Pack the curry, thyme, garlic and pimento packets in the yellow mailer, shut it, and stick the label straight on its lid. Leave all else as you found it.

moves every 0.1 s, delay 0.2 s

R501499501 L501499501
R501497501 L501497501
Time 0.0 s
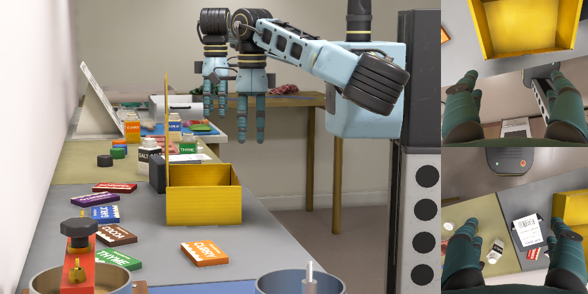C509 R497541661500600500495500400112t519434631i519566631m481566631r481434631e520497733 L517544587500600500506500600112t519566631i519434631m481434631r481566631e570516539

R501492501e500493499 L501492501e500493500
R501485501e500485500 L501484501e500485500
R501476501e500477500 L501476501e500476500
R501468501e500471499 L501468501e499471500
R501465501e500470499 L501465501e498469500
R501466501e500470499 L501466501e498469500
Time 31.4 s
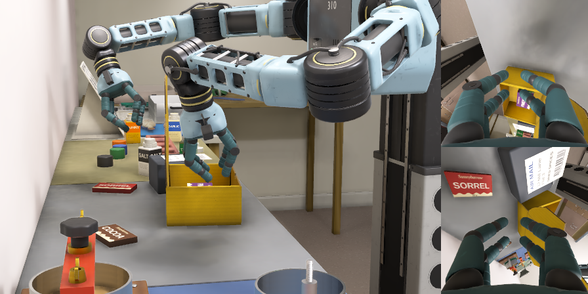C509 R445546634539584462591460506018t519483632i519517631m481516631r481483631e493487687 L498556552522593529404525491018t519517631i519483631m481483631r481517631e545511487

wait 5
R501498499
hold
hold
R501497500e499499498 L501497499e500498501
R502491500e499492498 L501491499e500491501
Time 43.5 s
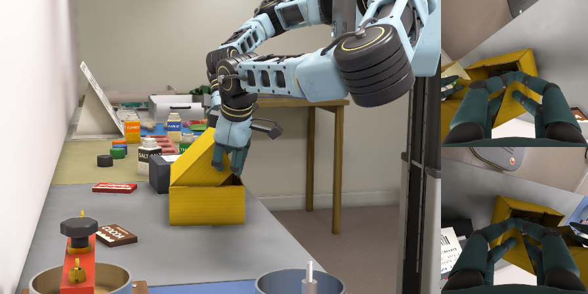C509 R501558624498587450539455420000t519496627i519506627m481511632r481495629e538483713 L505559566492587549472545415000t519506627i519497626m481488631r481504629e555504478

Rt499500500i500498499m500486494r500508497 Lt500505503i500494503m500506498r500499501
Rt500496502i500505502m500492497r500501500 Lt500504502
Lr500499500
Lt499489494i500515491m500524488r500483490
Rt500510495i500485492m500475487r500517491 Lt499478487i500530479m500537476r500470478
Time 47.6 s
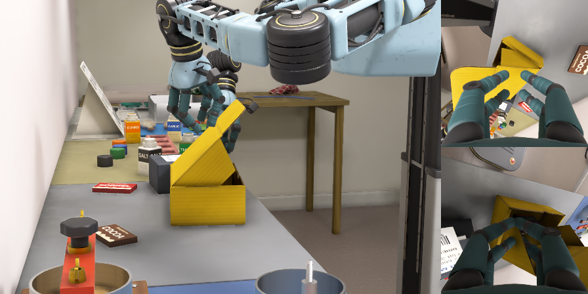C509 R501558624498587450539455420000t519495629i519507629m481511632r481495630e538483713 L489536569515595527417527451017t519517631i519484631m481484631r481516631e528498496

Rt500499500r500502500 L505526565490528502500
Rm500492497r500502500 L511525546493519502500
Rt500495501i500504501m500497498r500497501 L511518525
Rt500487502i500511502m500504499r500490502
Rt500484501i500515502m500509499r500485501 L504504503
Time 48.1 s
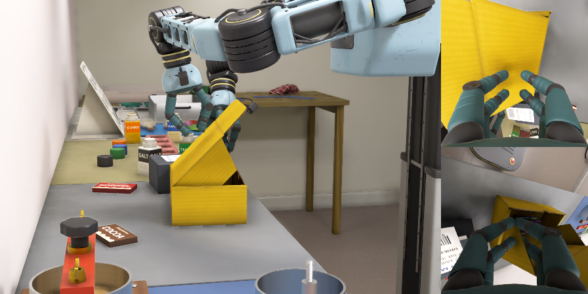C509 R501558625498586450539454420000t519493630i519508629m481511632r481494630e538483713 L486544599521598502403521491018t519517631i519483631m481483631r481517631e514497532

Ri500512501m500510499r500487500
Rt500495500i500506501r500492500
Ri500502500m500503500
hold
R503499499i500499500 Lm500499501
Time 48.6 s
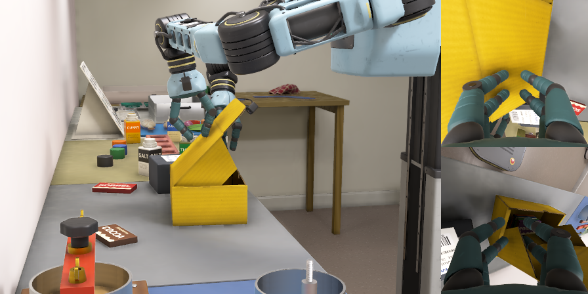C509 R501559625498586450539454420029t519477631i519522631m481520631r481480631e538483713 L487546601520598501402520493018t519517631i519483631m481484631r481517631e514497533

R510498499t500501500 Li500499500m500498501
R518496499500500499500
R528494500t500501500i500499500
R534492502
R534491505500500499500 Lm500497501
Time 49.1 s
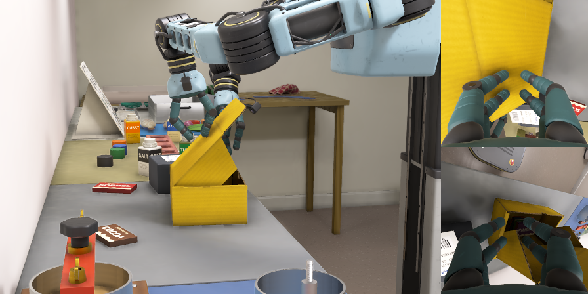C509 R505558625499586450539454420027t519478631i519522631m481521631r481479631e540483715 L487546601520598502402520493018t519517631i519483631m481484631r481517631e514497533

R528491510 Li500499500
R517494518
R506496523500500498500 Lm500496501
R498494520497504494500
R492490513493509488500
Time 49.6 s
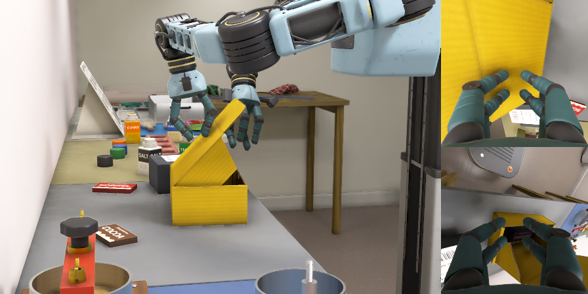C509 R514555629499586450539454420026t519479631i519521631m481521631r481479631e548481718 L487546601520598502402520492018t519517631i519483631m481484631r481517631e514497533

R486486504487517479500
R481484498481522471500 Lm500495501
R478482498475524465500
R477480500470524464500
R481478501467523464500
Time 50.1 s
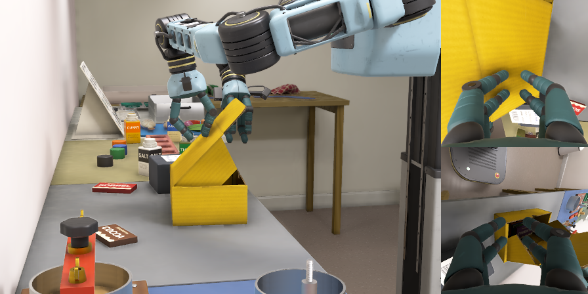C509 R509551632511575435506434425026t519479631i519521631m481521631r481479631e552481720 L487546601520598502402520492018t519517631i519483631m481484631r481517631e514497533

R485477500466521467500
R491479498471517472500
R495483496476513477500 L502500499500501500500
R499487494482510482500 Lm500495502
R501489493485507484500e503518498 L501500499
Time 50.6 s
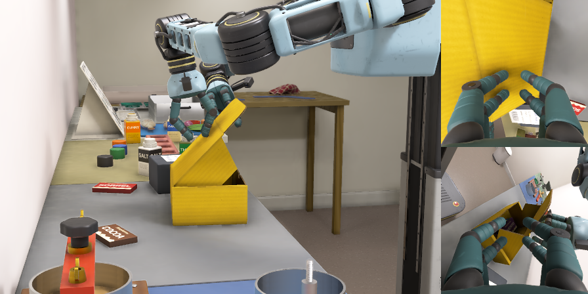C509 R503542632515537408458418460026t519479631i519521631m481521631r481479631e551483719 L487546601520598502402520493018t519517631i519483631m481483631r481517631e514497533

R502490493486506485500e508525498
R503490493486505484500e513533497
R503490494485505484500e515534496
R502490494485505484500e515534495
R502492496489504487500e512527495
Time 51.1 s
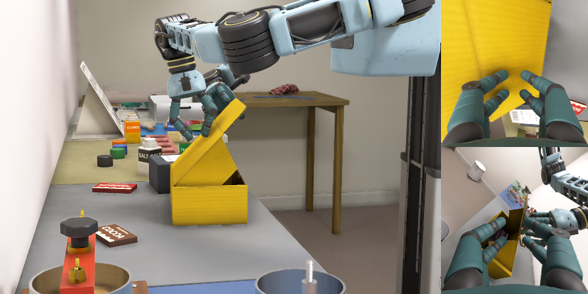C509 R503538629513517402440423478026t519479631i519521631m481521631r481479631e552489718 L487546601520598501402520493018t519517631i519483631m481483631r481517631e514497533

R501495497493502492500
hold
Lm500495501
hold
R502499499
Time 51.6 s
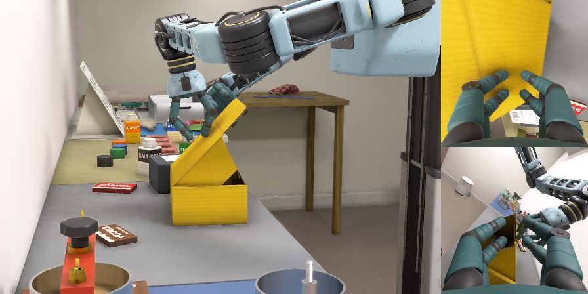C509 R503535628511504401429430489026t519479631i519521631m481521631r481479631e557499717 L487546601520598501402520493018t519517631i519483631m481483631r481517631e514497533

hold
R501498494500499499500
R500498487501497498500t500503500i500496500m500496500r500503500e496514493
R500498480501497497500t500505500i500495500m500495500r500505500e496520491
R502499478i500495500m500495500e499522490
R502499481500499499500t500505500i500495500m500495500r500505500e501518492
Rt500505500i500495500m500495500r500505500e502514494
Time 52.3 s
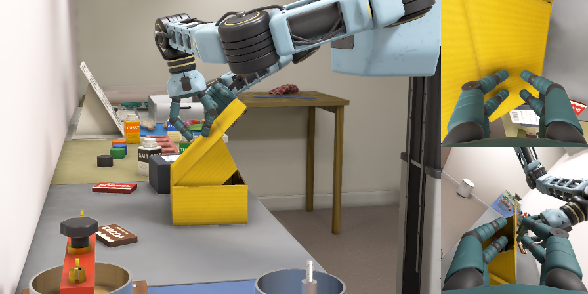C509 R503535625513504401428431488021t519481631i519519631m481519631r481481631e556501716 L487546601520598501402520493018t519517631i519483631m481483631r481517631e514497533

R502499493t500505500i500495500m500495500
R502499496t500505500i500495500m500495500r500505500
R502499497t500505500i500495500m500495500r500505500e503507497
R501499497t500505500i500495500m500495500e503508496
R502500498500500503500t499500500i500495500m500495500r500505500e505509496 L500501500500498500500
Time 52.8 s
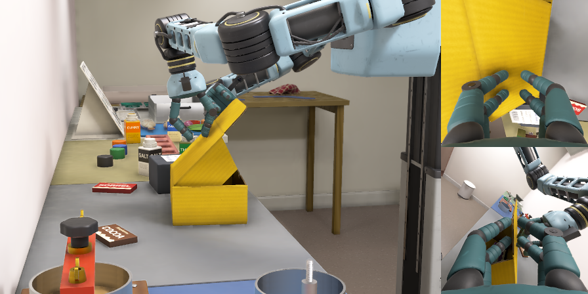C509 R504535621514504401428432487006t519489631i519511631m481511631r481488631e557507713 L487546601520598501402520493018t519517631i519483631m481482631r481517631e514497533

R503501498499500507500t500501500i500497500m500497500r500501500e506509496 L498502500500496499500
R506505499498500518500t500509496i500487494m500487494r500513494e511514494 L494507500
R509509499497500530500t500520489i500473483m500474483r500528482e516516494 L490512499m500497501
R511514499499498544500t500527481i500463469m500464470r500539469e517514495 L486517498500499501500m500498501
R512518500502497554500t500525483m500465471e516509497 L483520497m500499501
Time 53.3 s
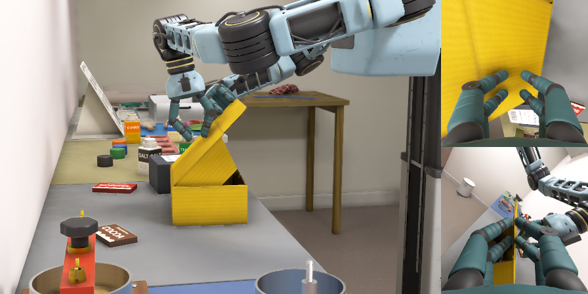C509 R504535620514504401432428488000t519492631i519507631m481506631r481491631e559509712 L486547601521598502403521490018t519517631i519483631m481481631r481517631e514497534

R510521500505497560500m500466472e515504500 L480523497500500502500m500500501
R507523500507498563500t500523485i500463470m500467473e517501501 L478524496
R504522500507499559500 L479523497500500502500m500501500
R502520500507501553500 L482520497
R500515500506502541500 L486516498
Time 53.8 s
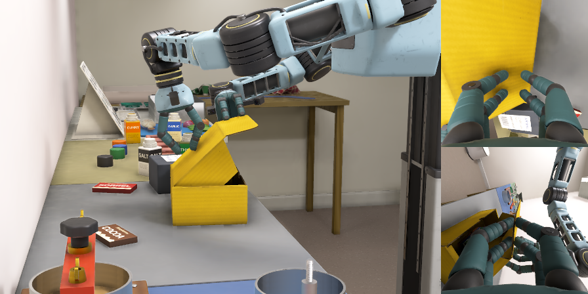C509 R508543620510516402501401484000t519494629i519507630m481504630r481492631e567513711 L479555600521598502403521490018t519517631i519483631m481481632r481517631e514498539

R500511500504502529500t499521487i500468476m500470478r500533475 L490511498
R500505500502501510500t500509496i500485493m500486493r500516492 L495507498
R502501500500500492500t500499500i500501500m500501500r500499500 Lm500500499
R503497500499499477500t500498500i500503500m500503500r500497500e489496503 L500501499
R505495500497498468500t500496500i500505500m500504500r500496500 L500500499500500501500
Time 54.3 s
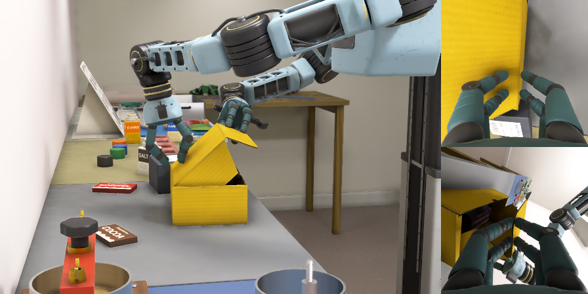C509 R508548620500523403543412479000t519493630i519507630m481505630r481492631e572514711 L474560600520598502403520489018t519517631i519483631m481483632r481517631e515499543

R504492499496498464500t500487500i500513500m500514500r500487500
R503489499495499462500i500514500m500516500r500489500
R502489498496500466500t500491501i500513500m500515500r500492500
R501490500497500473500i500508500m500506501
R502493508498500482500i500501500m500500501
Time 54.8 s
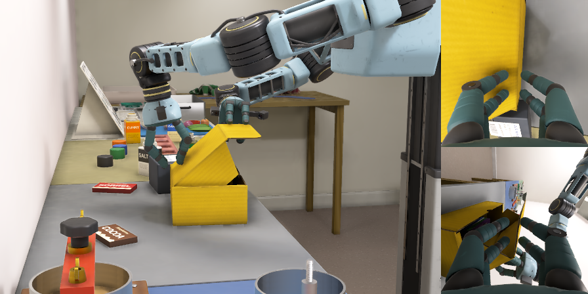C509 R509546621509517402508402483021t519482630i519519631m481517631r481482631e568513711 L473561600519598502402519489018t519517631i519483631m481483631r481517631e515499542

R502494519i500497500e500488507
R511493525499500495500i500496500m500498500e508479513
R522491525500500497500t500504500m500496500r500503500e518475515
R537487514500500497500t500505500i500496500m500494500r500505500e530478512
R547484501500500497500t500505500i500496500e541486506
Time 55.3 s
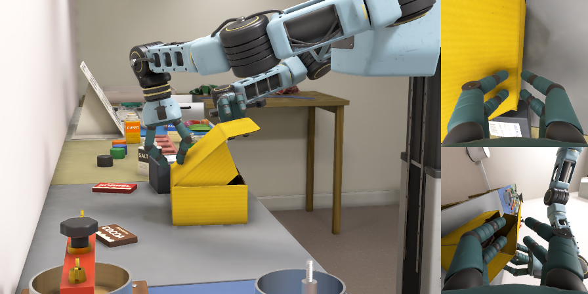C509 R510543625512512401483402486028t519479631i519523631m481522631r481479631e567510713 L473561599519598502402519489018t519517631i519483631m481483631r481517631e515499542

R546484480500500497500t500505500i500496500m500494500r500505500e535495500
R538487460500500497500t500505500i500496500m500494500r500505500
R525492445501502493500t500505500i500496500m500494500r500505500
R515496438501506488500t500505500i500496500m500494500r500505500
R509500443502512479500t500505500i500496500m500494500r500505500
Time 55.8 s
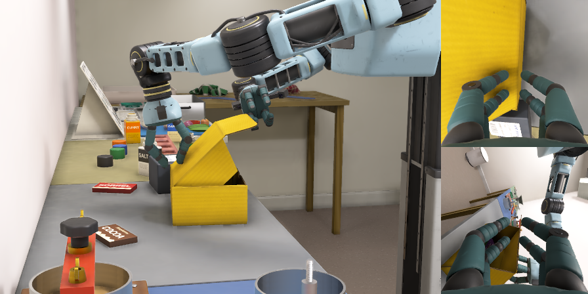C509 R526538622512512401478403486014t519487631i519518631m481514631r481486631e579506715 L474561599519598502402519489018t519517631i519483631m481483631r481517631e515499542

R507503454504517471500t500505500i500496500m500494500r500505500e494507497
R506504467504519468500t500505500i500496500m500494500r500505500e494498502
R504505478504518470500i500496500r500505500 Li500500501
R503504487503514478500i500496501r500504500
Ri500496500m500498499 Li500499501m500500501
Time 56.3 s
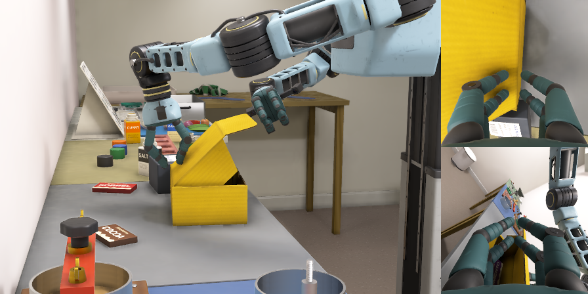C509 R529538604501513401452413488003t519493631i519512631m481507632r481492631e578510713 L473561599519598502402519489018t519517631i519483631m481483631r481517631e515499542

Rt500506497i500493497m500490495r500509496
R501500498t500515492i500479489m500476486r500523487
Rt500521487i500471481m500468478r500531478
Rt500513493i500481489m500478487r500522487
Rt500506497i500491495m500488493r500512493 Li500498500
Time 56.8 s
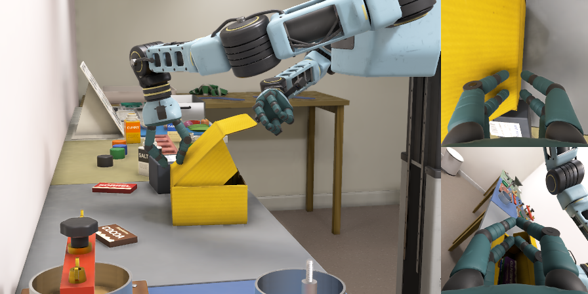C509 R529539601492516402435424493000t519497630i519508630m481505631r481494631e576508714 L473561599519598502402519489017t519517631i519484631m481483631r481517631e515499542

R495500499t499500500i500499499m500496498r500503498
R488501498i500499499m500496498 Lm500499500
R487508498500500503500m500496498
R491517498499500507500r500504498
R496525498499500509500t500501499m500496498
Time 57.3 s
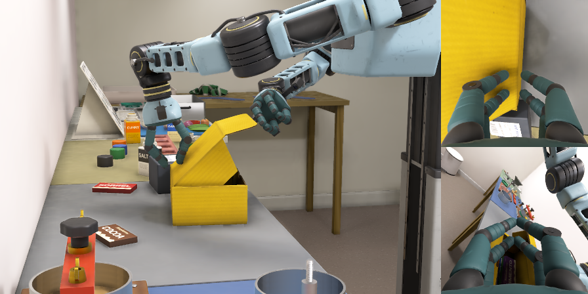C509 R526540601492516402435424493000t518497630i519510631m481505631r481493631e575510713 L473561599519598502402519489018t519517631i519483631m481483631r481517631e515499542

R498529499499500509500
R495530499500500507500m500497498 Li500498501
R492529498r500504498
R488527498500500502500 Li500497501
R486525498500500500500 Li500496501m500497501
